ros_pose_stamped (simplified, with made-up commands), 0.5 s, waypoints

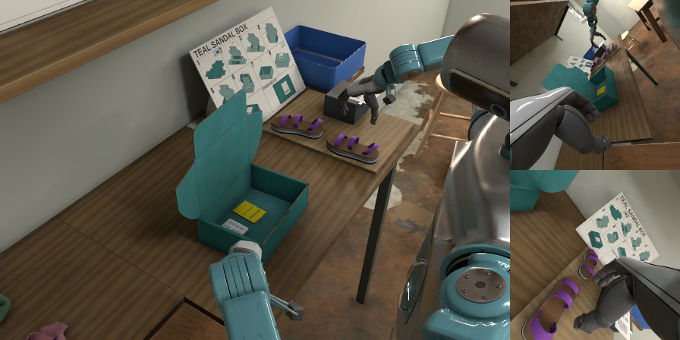R 382 -472 132, -3 -17 -99, 98 -18 0, 72, tips 15 3 125, 21 90 126, 4 91 125. L 409 212 172, 20 -8 -98, -32 93 -15, 40, tips 15 -19 125, 21 -74 126, 4 -74 125. Base. Camera 163 682 853, 33 -71 -62, -91 -42 -1
right_pose: {position: {x: 0.3818, y: -0.4724, z: 0.1325}, orientation: {x: 0.767, y: 0.636, z: -0.065, w: 0.057}}
right_gripper: {position: 0.0717}
right_thumb: {thumb_x: 0.0151, thumb_y: 0.0035, thumb_z: 0.1248}
right_index: {index_x: 0.0211, index_y: 0.0898, index_z: 0.1259}
right_middle: {middle_x: 0.0042, middle_y: 0.0906, middle_z: 0.1253}
left_pose: {position: {x: 0.4090, y: 0.2116, z: 0.1721}, orientation: {x: -0.171, y: 0.979, z: -0.058, w: 0.094}}
left_gripper: {position: 0.0403}
left_thumb: {thumb_x: 0.0149, thumb_y: -0.0191, thumb_z: 0.1247}
left_index: {index_x: 0.0206, index_y: -0.0743, index_z: 0.1256}
left_middle: {middle_x: 0.0041, middle_y: -0.0744, middle_z: 0.1247}
base: {forward: 0.0000, left: 0.0000, turn_left: 0.000}

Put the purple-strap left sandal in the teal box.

right_pose: {position: {x: 0.4042, y: -0.4653, z: 0.0723}, orientation: {x: 0.766, y: 0.637, z: -0.066, w: 0.058}}
right_gripper: {position: 0.0723}
right_thumb: {thumb_x: 0.0152, thumb_y: 0.0031, thumb_z: 0.1247}
right_index: {index_x: 0.0210, index_y: 0.0898, index_z: 0.1258}
right_middle: {middle_x: 0.0042, middle_y: 0.0910, middle_z: 0.1252}
left_pose: {position: {x: 0.4087, y: 0.2117, z: 0.1724}, orientation: {x: -0.171, y: 0.979, z: -0.058, w: 0.094}}
left_gripper: {position: 0.0399}
left_index: {index_x: 0.0205, index_y: -0.0747, index_z: 0.1247}
left_middle: {middle_x: 0.0041, middle_y: -0.0743, middle_z: 0.1246}
